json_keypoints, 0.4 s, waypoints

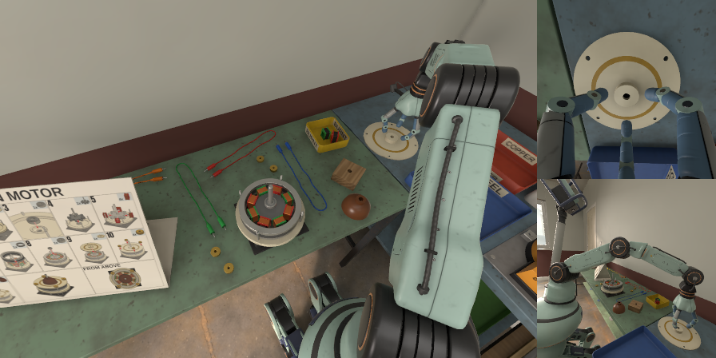R 410 -498 51, 0 1 -100, -50 -87 -1, 60, tips 0 -38 146, 33 19 147, -33 19 146. Base. Head -25 55. Camera 46 180 623, 52 -24 -82, -42 -91 0
{"arm": {"points": [410.3, -499.9, 171.4, 430.3, -463.7, 51.9, 390.5, -532.8, 50.9], "thumb": [0.0, -37.9, 146.4], "index": [32.7, 19.0, 146.5], "middle": [-32.7, 19.1, 146.5]}, "base": [0.0, 0.0, 0.000], "head": [-0.437, 0.959]}

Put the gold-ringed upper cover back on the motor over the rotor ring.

{"arm": {"points": [409.5, -499.4, 141.9, 429.8, -463.1, 22.4, 389.7, -532.6, 21.4], "thumb": [0.0, -37.4, 146.2], "index": [32.8, 19.1, 146.4], "middle": [-32.8, 19.2, 146.4]}, "base": [0.0, 0.1, 0.000], "head": [-0.439, 0.958]}
